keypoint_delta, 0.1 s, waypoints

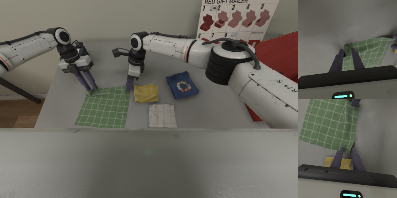R -111 535 360, -31 94 -15, -6 14 99, 30. L -304 537 352, 16 95 -28, 99 -15 5, 30. Base. Head 0 62. Camera 566, 0 88 47, 100 0 0

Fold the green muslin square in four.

R499500501500502504500500504 L500499499496502505495501505 B500500500 E496495
